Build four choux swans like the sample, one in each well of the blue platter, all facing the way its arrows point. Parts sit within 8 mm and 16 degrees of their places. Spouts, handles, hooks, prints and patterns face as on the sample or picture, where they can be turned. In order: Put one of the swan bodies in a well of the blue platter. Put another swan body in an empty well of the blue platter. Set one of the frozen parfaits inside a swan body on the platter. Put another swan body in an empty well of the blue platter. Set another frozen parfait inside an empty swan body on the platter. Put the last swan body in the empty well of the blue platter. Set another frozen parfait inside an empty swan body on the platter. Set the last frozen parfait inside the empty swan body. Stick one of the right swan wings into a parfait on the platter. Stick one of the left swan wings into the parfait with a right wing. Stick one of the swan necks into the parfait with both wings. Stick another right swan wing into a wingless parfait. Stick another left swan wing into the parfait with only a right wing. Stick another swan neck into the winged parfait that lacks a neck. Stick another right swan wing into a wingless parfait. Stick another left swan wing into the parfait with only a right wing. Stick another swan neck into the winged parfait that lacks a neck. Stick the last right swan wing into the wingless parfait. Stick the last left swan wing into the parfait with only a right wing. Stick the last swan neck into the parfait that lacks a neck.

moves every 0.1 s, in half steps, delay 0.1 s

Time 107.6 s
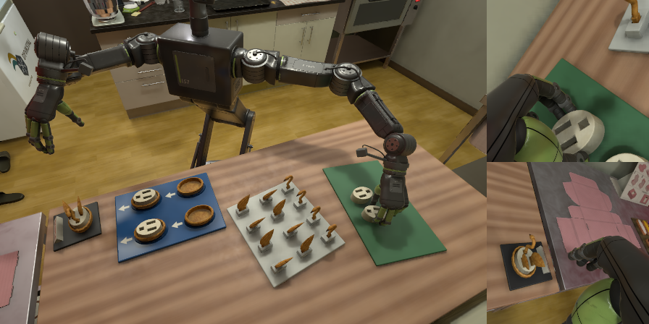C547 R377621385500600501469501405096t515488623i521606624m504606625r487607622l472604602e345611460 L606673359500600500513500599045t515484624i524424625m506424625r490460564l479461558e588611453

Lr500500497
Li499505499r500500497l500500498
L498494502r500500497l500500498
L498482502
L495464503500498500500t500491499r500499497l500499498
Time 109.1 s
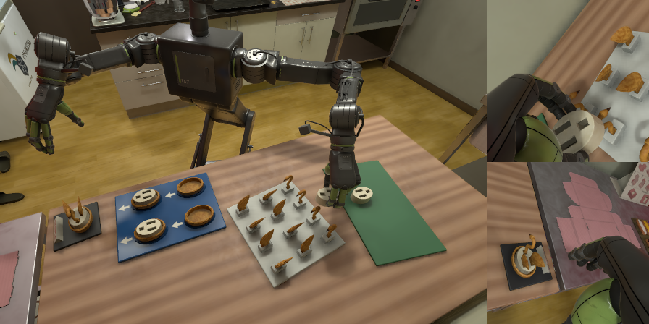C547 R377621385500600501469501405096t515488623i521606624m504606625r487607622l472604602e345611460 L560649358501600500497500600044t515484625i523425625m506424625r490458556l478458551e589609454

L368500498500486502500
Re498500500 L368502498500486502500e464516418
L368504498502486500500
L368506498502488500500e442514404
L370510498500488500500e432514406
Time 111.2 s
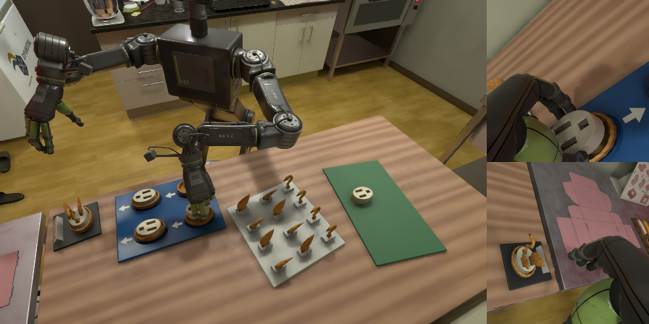C547 R377621385500600501469501405096t515488623i521606624m504606625r487607622l472604602e345612460 L468665357500600500465500594044t515484625i523425625m506424625r490458556l478458551e533624400

L502502502498500500500
L502504500498500498500
L504504501e500496500
L502504502498500498500e502496500
L502506502
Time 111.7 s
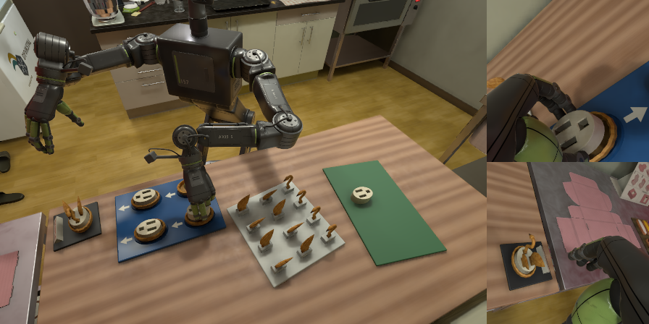C547 R377621385500600501469501405096t515488623i521606624m504606625r487607622l472604602e345612460 L468666356502600500464501593044t515484625i523425625m506424625r490458556l478458551e533624400

L502508502
L502506500
L502508502
L500508502
L500508502
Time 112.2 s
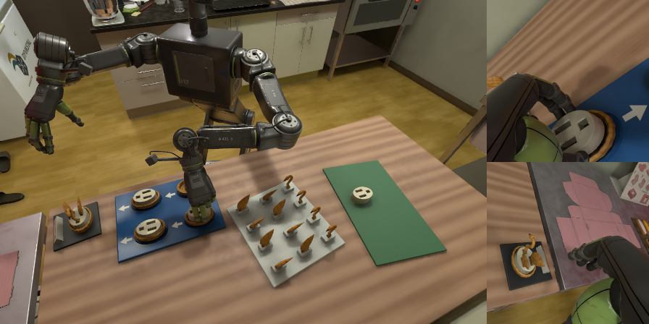C547 R377621385500600501469501405096t515488623i521606624m504606625r487607622l472604602e345612460 L469669356502600499464502593044t515484625i523425625m506424625r490458556l478458551e533625400

L500508502
L502506502
L502504502
L502502500
L500502500
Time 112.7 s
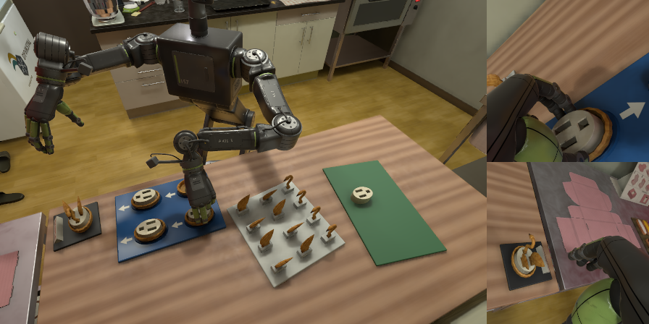C547 R377621385500600501469501405096t515488623i521606624m504606625r487607622l472604602e345612460 L469671356502600499464502593044t515484625i523425625m506424625r490458556l478458551e533626400

L500502502
L502504502
hold
L502498502
hold
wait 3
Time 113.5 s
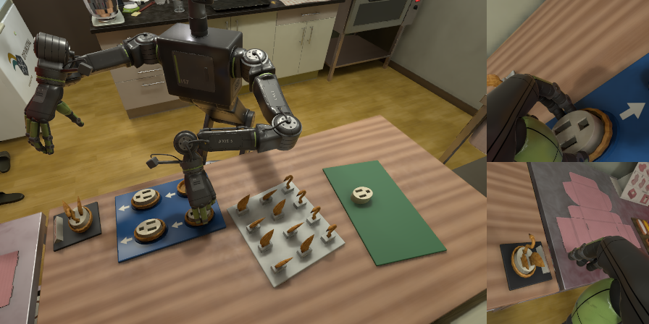C547 R377621385500600501469501405096t515488623i521606624m504606625r487607622l472604602e345612460 L469671356502600499464501593044t515484625i523425625m506424625r490458556l478458551e533627400

hold
Lt501494499i500502500m500503499r500499500
Lt500499500i500501500m500501500r500499500
L500498502t500502500i500499500m500498500r500501500
Lt500504500i500496500m500496500r500501500
Lt500506500i500493500m500493500r500501501l500501501
Lt500507500i500493500m500493500r500501504l500502504
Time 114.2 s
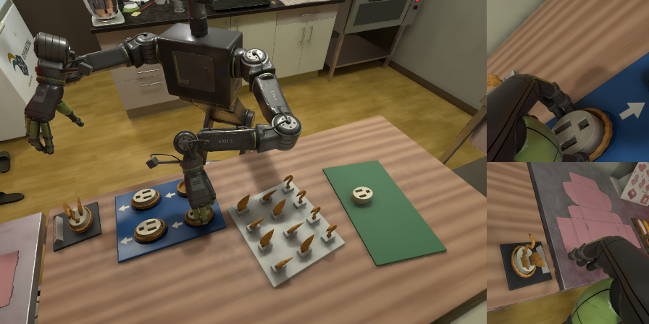C547 R377621385500600501469501405096t515488623i521606624m504606625r487607622l472604602e345612460 L468671356502600499464501593049t515486624i524423625m506422625r490458556l478458550e533627400

Lt500503500m500496500l501503504
Lr500501507l501501505
Lt500499500l501500503
Lr500500504l500500502
L502492502r500500502l500500502
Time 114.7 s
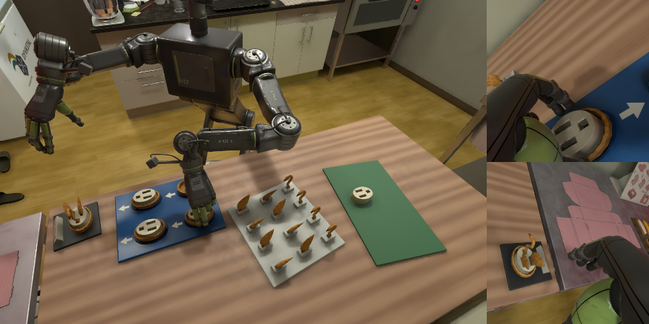C547 R377621385500600501469501405096t515488623i521606624m504606625r487607622l472604602e345612460 L468671356502600499464501593060t515491624i524416625m506416625r490460564l478460556e533627400

L502476502
L512460502r500500501l501500502
L542452502500502500500
L577452500
L604460499
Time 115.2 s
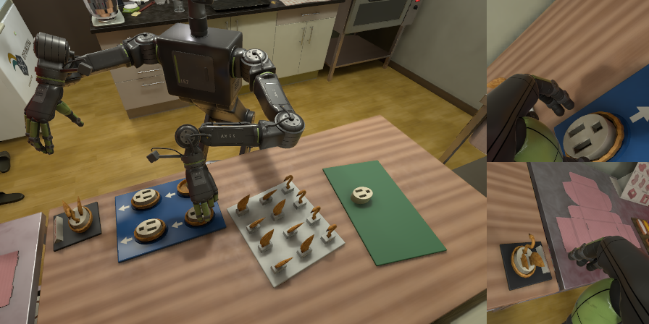C547 R377621385501600501469501405096t515488623i521606624m504606625r487607622l472604602e345612460 L472664356502600499465502593060t515491625i524416625m506416625r490460566l479461559e536624401

L618468501e595480546
L623474504500502500500e601480559
L623478504e594480566
L623484506502502500500
L622484510
